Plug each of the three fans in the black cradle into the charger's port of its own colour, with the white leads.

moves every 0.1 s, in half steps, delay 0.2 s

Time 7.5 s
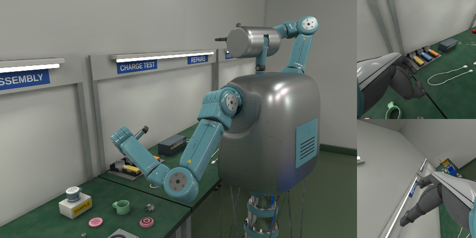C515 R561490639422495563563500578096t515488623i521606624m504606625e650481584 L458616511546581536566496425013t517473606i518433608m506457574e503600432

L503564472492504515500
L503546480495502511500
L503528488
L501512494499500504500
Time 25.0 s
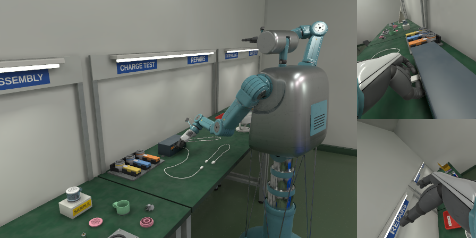C515 R615490722424496565565500576096t515488623i521606624m504606625e704481666 L497654649456587522544500590014t516473606i517432608m506456568e559605596

L514500491
L512500493
L505500497m500500501
hold
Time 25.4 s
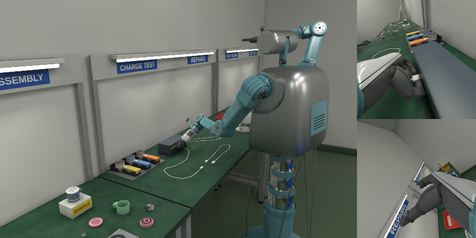C515 R615490722424496565565500576096t515488623i521606624m504606625e704481666 L499654648456587522544499590014t517473606i517432608m506456573e560607595

hold
L505492497
L510484492i500501500
L519472488500502500500
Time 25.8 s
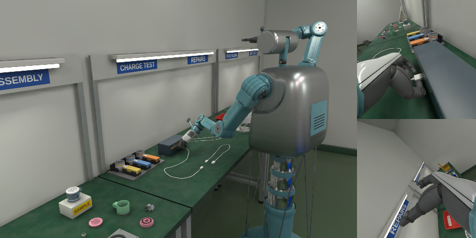C515 R615490722424496565565500576096t515488623i521606624m504606625e704481666 L500653648456587522544500590014t517473606i517432608m506456574e560607594

L528460486500506500500
L535458484498514500500t500499500
L537464484499524498500t500499500
L538470486497532497500t500498500i500503499e500522449
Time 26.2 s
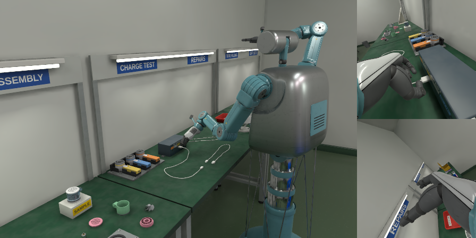C515 R615490722424496565565500576096t515488623i521606624m504606625e704481666 L505646645458587524548500588014t517473606i517433608m506456574e562611588

L538476488497536497500i500502500e494518447
L537478490497538497500t500498499i500503499
L535478492497538497500t500499500i500499500
L535478492497538497500i500499500
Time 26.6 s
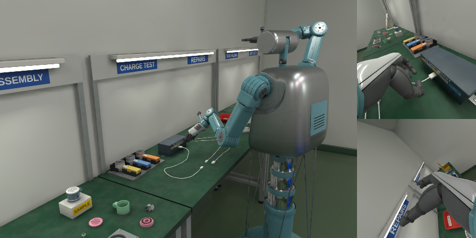C515 R615490722424496565565500576096t515488623i521606624m504606625e704481666 L514640643467589532569500572011t517471606i518435608m506456574e562615577

L537480492499538498500t500501501
L539484491499538498500
L539488491497538497500
L539490491496540499500e486498454
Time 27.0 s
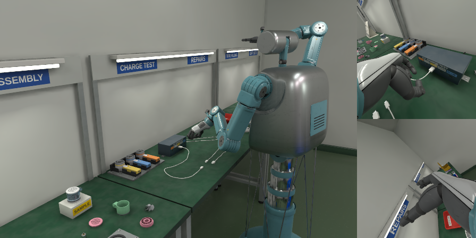C515 R615490722424496565565500576096t515488623i521606624m504606625e704481666 L522636641478590538586500550011t517471607i518434608m506456574e561617567

L541492491496540499500e484496455
L542496489496538499500e486496456
L541496491496538499500e487494460
L541494491496538499500
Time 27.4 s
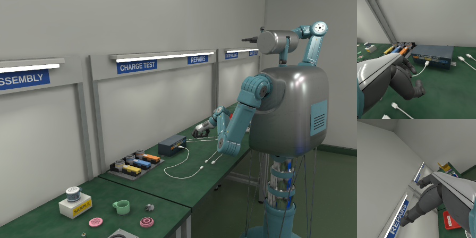C515 R615490722424496565565500576096t515488623i521606624m504606625e704481666 L531634639490591540597501524011t517471607i518434608m506456574e558616557

L543494492496538499500
L543496492496538499500
L541494491496538501500
L541494491496538501500
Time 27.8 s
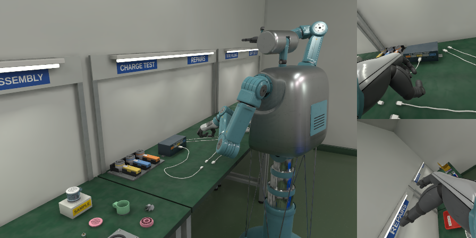C515 R615490722424496565565500576096t515488623i521606624m504606625e704481666 L541633637501592538600501496011t517471607i518434608m506456574e556615549

L541496491496538499500
L541496493496538499500e475482474
L539496493496534499500e474482479
L528496494498526500500e483488486
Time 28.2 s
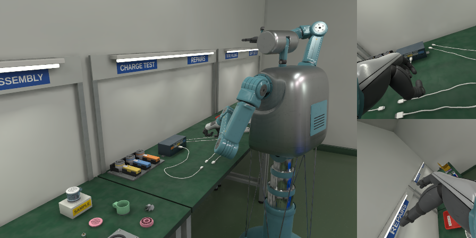C515 R615490722424496565565500576096t515488623i521606624m504606625e704481666 L550632635511593534595501468011t517471607i518434608m506456574e552612543

L519496498498518500500
L509498498
hold
L500500500500500498500
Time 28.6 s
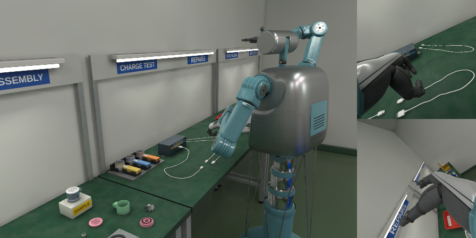C515 R615490722424496565565500576096t515488623i521606624m504606625e704481666 L555631634515594531589500455011t517471607i518434608m506456574e550610542

hold
hold
B499504501
B495513505
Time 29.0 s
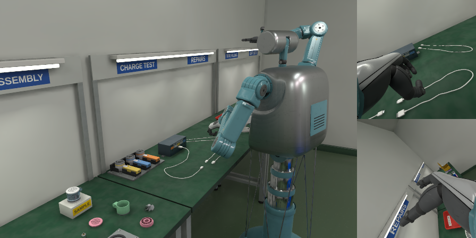C515 R615490722424496565565500576096t515488623i521606624m504606625e704481665 L555631634516594531589500455011t517471607i518434608m506456574e549610541

B491526510
B486539514
B483549518
B481554520
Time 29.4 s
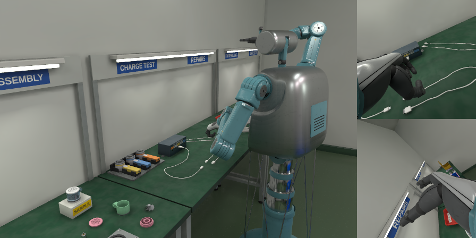C515 R607490712422496562562501578096t515488623i521606624m504606625e696481657 L548631623515594531591500458011t517471607i518434608m506456574e545610529

B481554520
B482551519
B484545517
B487536513
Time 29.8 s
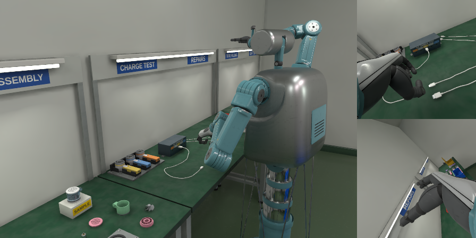C515 R586490686418496558558500582096t515488623i521606624m504606625e680481639 L534631594513594532593500463011t517471607i518434608m506456574e537610501

B492523509
B497509504
hold
hold
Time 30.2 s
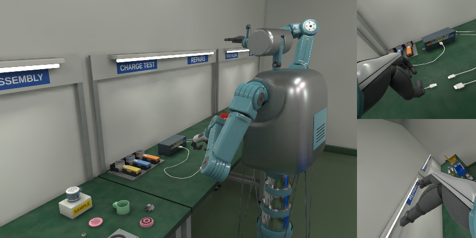C515 R577490674417496555555500583096t515488623i521606624m504606625e672481629 L528631580512594533594500466011t517471607i518434608m506456574e534610488

hold
hold
hold
hold
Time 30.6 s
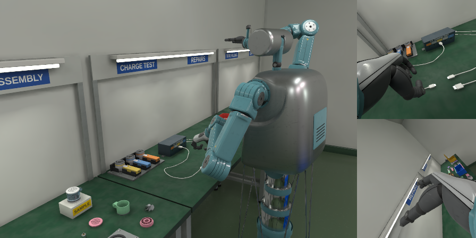C515 R578490675417496555555500583096t515488623i521606624m504606625e673481630 L528631581512594532594500466011t517471607i518434608m506456574e534610488

L500512500
L500526500
L500546500
L498562501500502500500
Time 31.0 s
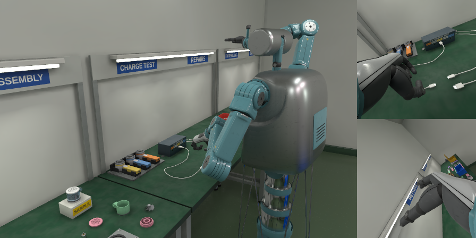C515 R578490675417496555555500583096t515488623i521606624m504606625e673481630 L528634581512594532594500466011t517471607i518434608m506456574e535610487

L498568501
L498564500
L500548500500500502500e506500493
L500530500
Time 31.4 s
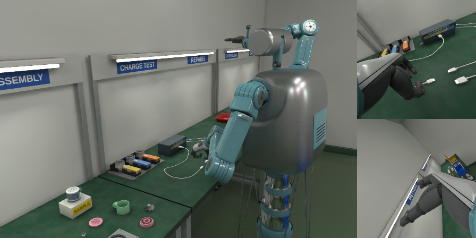C515 R578490675417496555555500583096t515488623i521606624m504606625e672481630 L528647581512594532594499465011t517471607i518434608m506456574e538611484

L500514500
hold
hold
hold
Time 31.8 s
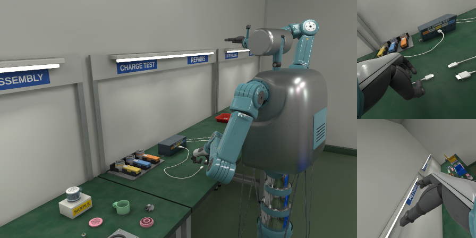C515 R578490675417496555555500583096t515488623i521606624m504606625e672481630 L528651582512594532594500465011t517471607i518434608m506456574e538611484

hold
hold
L500500502
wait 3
L501506506500504500500
L499512512500508500500
L497522520500514498500
L498530526500516498500
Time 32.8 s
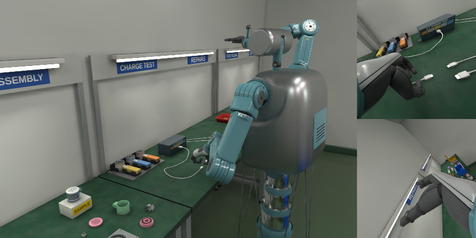C515 R578490675417496555555500583096t515488623i521606624m504606625e672481630 L528652583512594531593500463011t517471607i518434608m506456574e538611485

L498532524502516500500
L499530520502512500500
L497526512500508500500
L499520504
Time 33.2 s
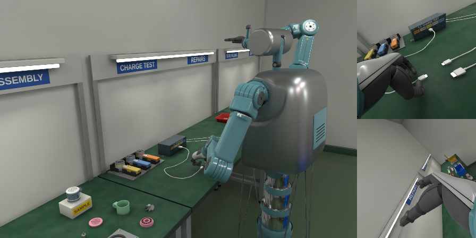C515 R578490675417496555555500583096t515488623i521606624m504606625e672481630 L528659588516594531588500453011t517471607i518434608m506456574e536611488

L500514500
L500510498
hold
hold
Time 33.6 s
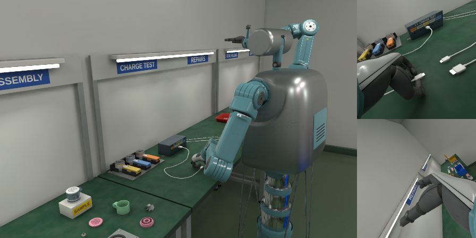C515 R578490675417496555555500583096t515488623i521606624m504606625e672481630 L527662588517594530587500451011t517471606i518434608m506456574e536611488

L500506500t500498500i500503500
Lt500495500i500505500
hold
Li501505500
Li501504501
Li501504501
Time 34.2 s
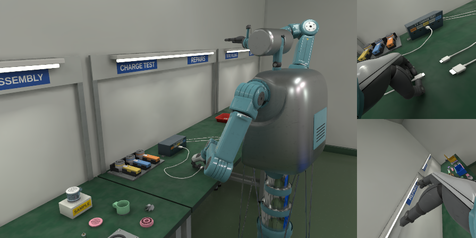C515 R578490675417496555555500583096t515488623i521606624m504606625e672481630 L527662589517594530587500451005t518468606i518438607m506456574e536611488

Lt499498500i500505500
Lt500500499i500501499
Lt500497498i500504497m500500497
Lt501493497i501506496
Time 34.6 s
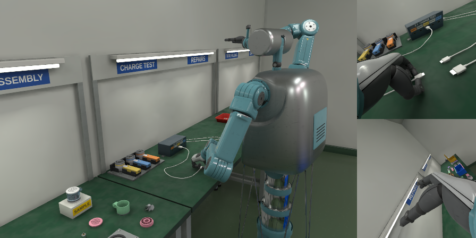C515 R578490675417496555555500583096t515488623i521606624m504606625e672481630 L527662589517594530587500451003t518467606i519442608m506456574e536611488

Lm500500497
Lt500493497i501508497m500500497
Lm500500497
Lm500500497
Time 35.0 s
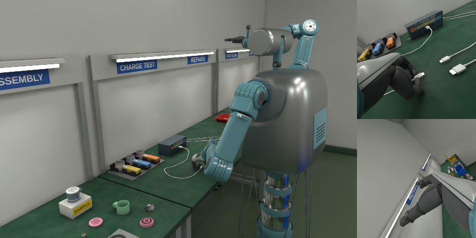C515 R578490675417496555555500583096t515488623i521606624m504606625e672481630 L527662589517594530587500451002t518466605i518442607m506456570e536611488

Lm500500497
hold
L500504498m500500497
L500498498
L495490497500496500500m500500497
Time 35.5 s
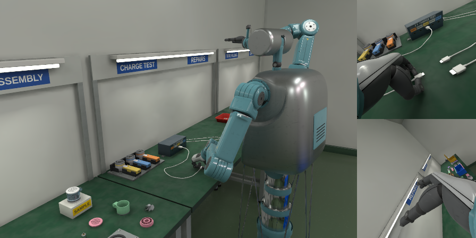C515 R578490675417496555555500583096t515488623i521606624m504606625e672481630 L527662589517594530587500451002t518466606i518442607m506456566e536611488

L485478494500488500500i501507496m500499498
L472470489500480500500t500497499i501504498m500499498
L459466484500470500500
L449466480500464500500m500500501e498500501
